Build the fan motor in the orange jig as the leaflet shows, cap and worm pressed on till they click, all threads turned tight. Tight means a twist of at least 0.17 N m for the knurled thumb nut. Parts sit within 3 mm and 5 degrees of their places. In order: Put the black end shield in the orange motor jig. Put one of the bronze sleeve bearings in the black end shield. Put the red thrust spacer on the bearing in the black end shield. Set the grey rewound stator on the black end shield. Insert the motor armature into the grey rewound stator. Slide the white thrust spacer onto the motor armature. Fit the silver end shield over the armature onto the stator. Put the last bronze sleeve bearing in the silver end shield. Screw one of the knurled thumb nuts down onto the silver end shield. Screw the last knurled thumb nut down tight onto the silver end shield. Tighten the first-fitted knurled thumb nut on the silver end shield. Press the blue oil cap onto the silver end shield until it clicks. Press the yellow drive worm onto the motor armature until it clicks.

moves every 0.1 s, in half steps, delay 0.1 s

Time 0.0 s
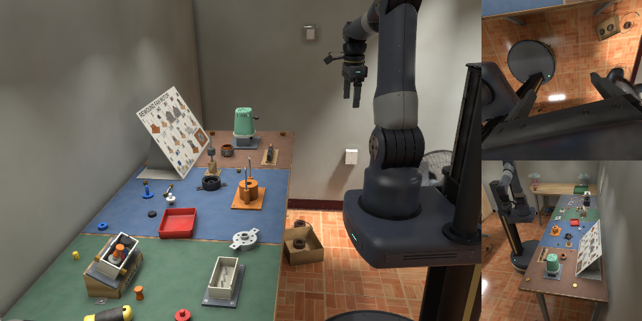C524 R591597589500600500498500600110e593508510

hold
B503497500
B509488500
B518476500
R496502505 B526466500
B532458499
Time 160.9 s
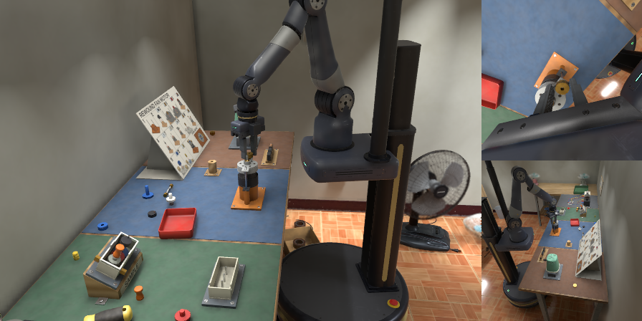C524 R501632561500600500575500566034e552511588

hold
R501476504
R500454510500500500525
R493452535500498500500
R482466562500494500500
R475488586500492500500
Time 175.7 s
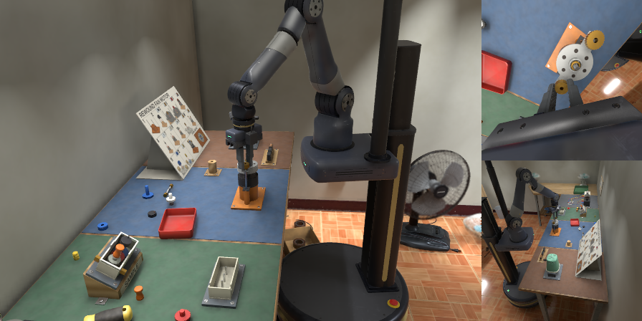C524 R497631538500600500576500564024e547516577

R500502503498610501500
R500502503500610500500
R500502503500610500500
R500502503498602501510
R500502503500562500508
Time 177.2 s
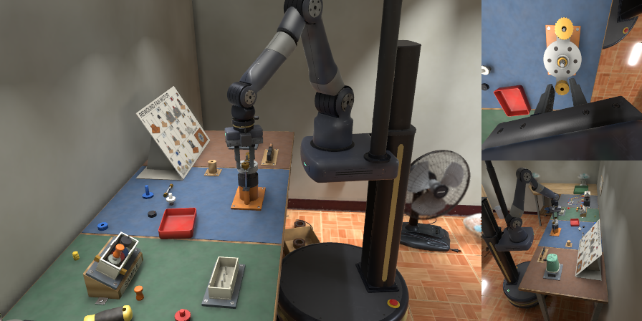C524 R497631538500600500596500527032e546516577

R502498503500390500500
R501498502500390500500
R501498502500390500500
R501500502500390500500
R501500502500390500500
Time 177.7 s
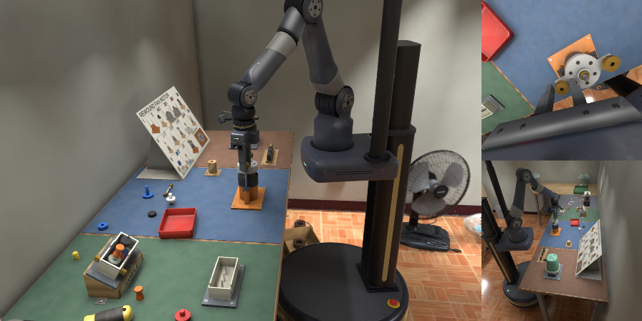C524 R497631538500600500525500597032e547516577

R500498503500388500500
R500498503500390500500
R501498502500390500500
R501500502500390500500
R501500502500390500500
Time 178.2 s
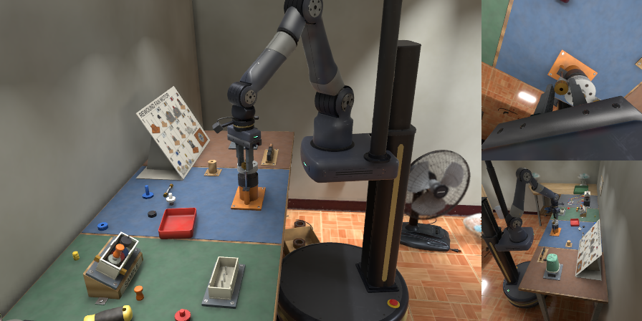C524 R497631538500600500429500570032e547516577

R501500502500388500500
R501498502501390502500
R501498502501390502500
R501498502500390500500
R500498503500390500500
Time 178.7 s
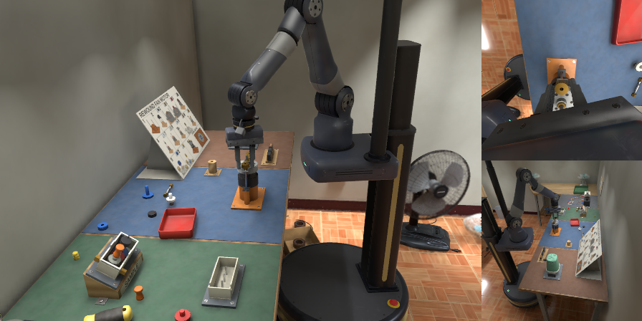C524 R497632538500600500401500483032e547516577

R500500503500388500500
R501500502500388500500
R501498502500390500500
R501498502500390500500
R501498502500390500500
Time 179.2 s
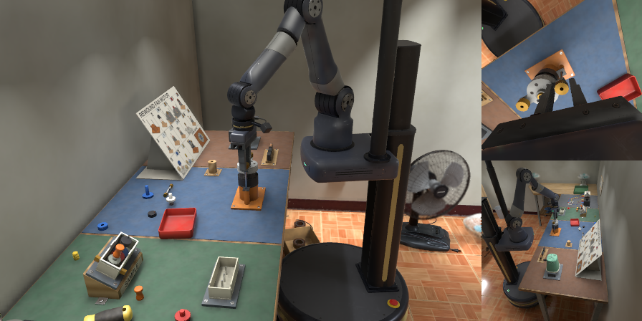C524 R497632538500600500465500406032e546516577

R501500502500396500500
R501500502500436500500
hold
hold
hold
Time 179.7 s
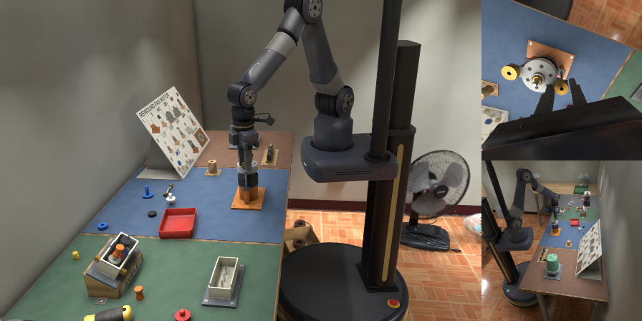C524 R497632538500600500544500410032e546516577

R501498502500500500468
hold
hold
hold
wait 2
R501498502498526501500
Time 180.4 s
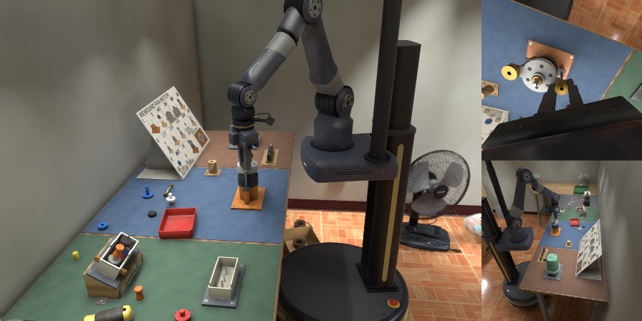C524 R497632538501600500544500410024e546516577

R501498502498570501500
R501498502500600500500
R501498502500608500500
R501498502500610500500
R501498502500610500500
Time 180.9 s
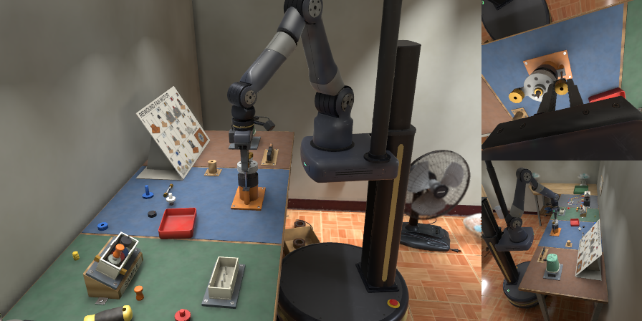C524 R497632538500600500480500402024e546516577

R501498502498610501500
R501498502498612501500
R501498502500610500500
R501498502500610500500
R501498502498610501500
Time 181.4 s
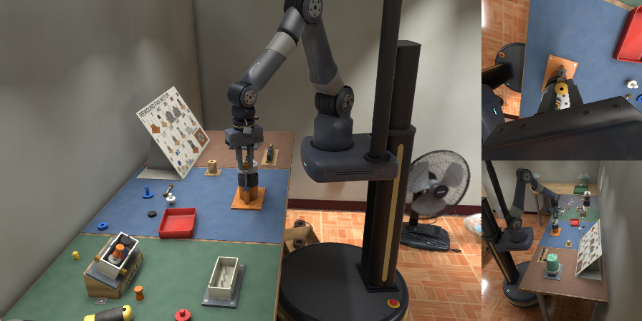C524 R497632538500600500405500469024e546516577

R501498502498610501500
R501498502500610500500
R501498502500612500500
R500498503498610501500
R500498503498610501500
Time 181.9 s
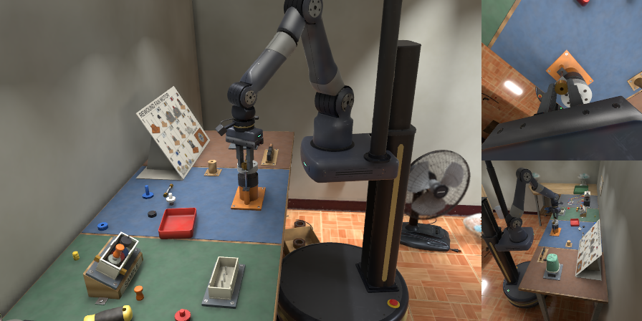C524 R497632538500600500426500567024e546516577

R500498503500610500500
R500498503500610500500
R500498503498610501500
R500498503498612501500
R500498503500610500500
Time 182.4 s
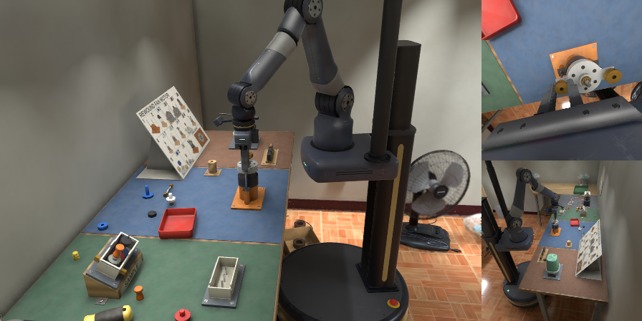C524 R497632538500600500510500600024e546516577

R500498503500610500500
R500498503500610500500
R500498503500610500500
R500498503500612500500
R500498503500610500500
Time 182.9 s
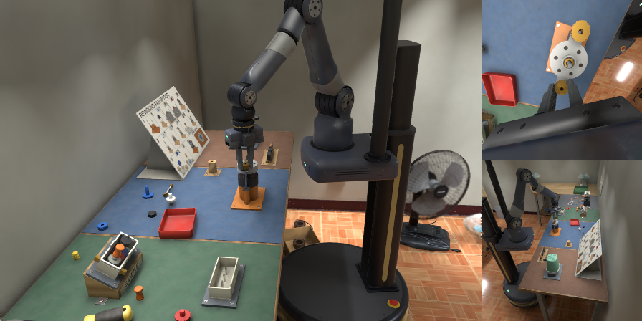C524 R497632538501600500595499531024e546516577

R500498503500610500500
R500498503500610500500
R500498503500584500510
R501498504501542502508
hold
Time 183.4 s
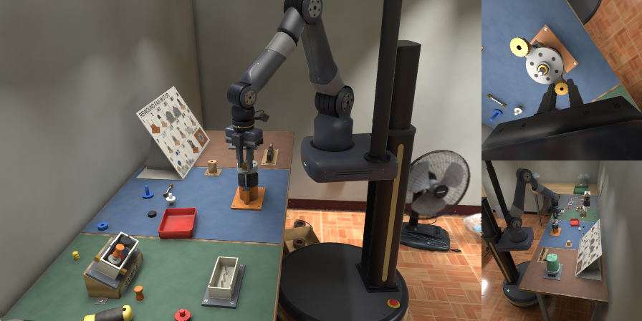C524 R497632538501600500583500444024e546516577

hold
R501500502500474500500
R501498502500430500500
R501496502500398500500
R501496502500390500500
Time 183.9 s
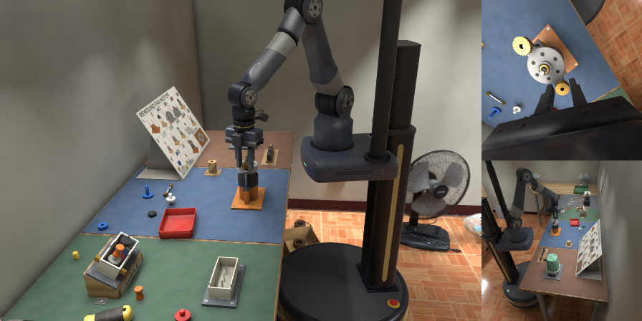C524 R497632538500600501585500447032e547516577

R501498502500390500500
R501498502500388500500
R501496502500390500500
R501498502500390500500
R501498502502390499500
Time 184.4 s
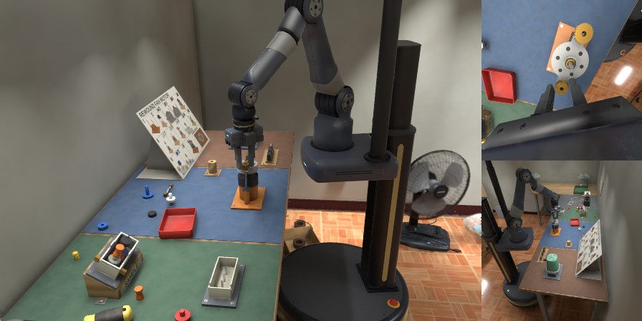C524 R497631538500600500583500555032e547515577

R501500502502390499500
R501500502500390500500
R500498503500388500500
R500498503500390500500
R501498502500390500500
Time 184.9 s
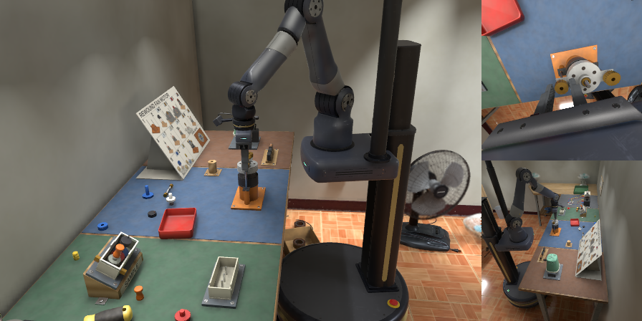C524 R497631538500600500494500600032e547516577

R501500502500388500500
R501498502500388500500
R501498502500390500500
R501498502500390500500
R501500502501390502500
